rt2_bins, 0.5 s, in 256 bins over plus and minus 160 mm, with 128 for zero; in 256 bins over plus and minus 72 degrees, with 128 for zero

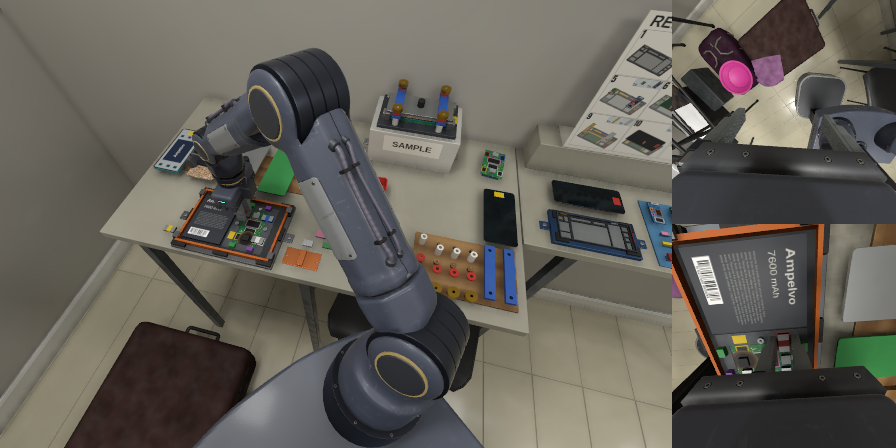R 550 -144 25, 0 0 -100, 64 -77 0, 20. L 276 406 365, 0 0 -100, 0 -100 0, 110. Base. Head -36 56. Camera 30 -41 674, 46 -33 -83, -59 -81 0

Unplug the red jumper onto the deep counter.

0 129 128 135 128 128 128 254 128 128 128 128 128 128 0 128 128 128 128 128
